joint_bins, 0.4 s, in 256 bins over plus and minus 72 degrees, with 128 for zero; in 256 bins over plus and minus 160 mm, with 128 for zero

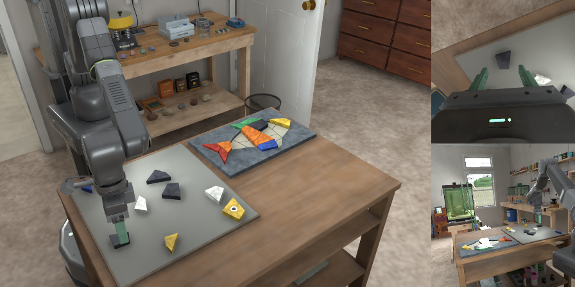R joints 14 58 60 0 63 -83, 661 -213 62, 0 0 -100, -94 34 0, 68. Torso joints 483. Base. Camera 1300 -426 719, -65 52 -56, 64 77 -3

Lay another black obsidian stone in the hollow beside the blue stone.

128 129 129 128 126 128 95 128 128 128 128
